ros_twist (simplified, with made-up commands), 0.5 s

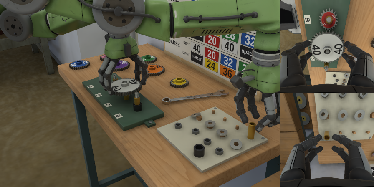R 605 -450 53, 0 0 -100, 0 100 0, 26, tips 19 -21 147, 18 21 146, -18 21 146, -18 -21 147. L 416 -110 69, 0 0 -100, 100 2 0, 90, tips 19 54 147, 18 -53 146, -18 -53 146, -18 53 146. Base. Camera 92 -864 466, 39 79 -47, 88 -47 -7

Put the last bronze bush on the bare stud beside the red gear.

right_twist: {linear: {x: 0.000, y: 0.000, z: -0.013}, angular: {x: 0.00, y: 0.00, z: 0.00}}
right_gripper: {position: 0.025}
right_thumb: {thumb_x: 0.000, thumb_y: 0.005, thumb_z: 0.000}
right_index: {index_x: 0.000, index_y: -0.003, index_z: 0.000}
right_middle: {middle_x: 0.000, middle_y: -0.005, middle_z: 0.000}
right_ring: {ring_x: 0.000, ring_y: 0.004, ring_z: 0.000}
left_twist: {linear: {x: 0.001, y: -0.001, z: -0.008}, angular: {x: 0.00, y: 0.00, z: 0.00}}
left_gripper: {position: 0.075}
left_thumb: {thumb_x: 0.000, thumb_y: 0.000, thumb_z: 0.000}
left_index: {index_x: 0.000, index_y: 0.000, index_z: 0.000}
left_middle: {middle_x: 0.000, middle_y: 0.000, middle_z: 0.000}
left_ring: {ring_x: 0.000, ring_y: 0.000, ring_z: 0.000}
cmd_vel: {linear: {x: 0.000, y: 0.000}, angular: {z: 0.000}}
